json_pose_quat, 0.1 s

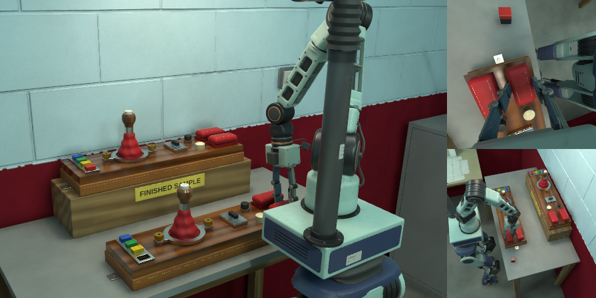R 289 -87 99, -17 -1 -99, -99 -1 17, 53. Base. Camera -780 907 751, 78 -55 -32, -57 -82 3
{"arm": {"position": [0.289, -0.087, 0.099], "rotation": [0.062, 0.710, -0.699, -0.058], "gripper": 0.053}, "base": [0.000, 0.000, 0.000]}

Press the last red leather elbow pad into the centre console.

{"arm": {"position": [0.290, -0.086, 0.099], "rotation": [0.060, 0.710, -0.700, -0.054], "gripper": 0.063}}
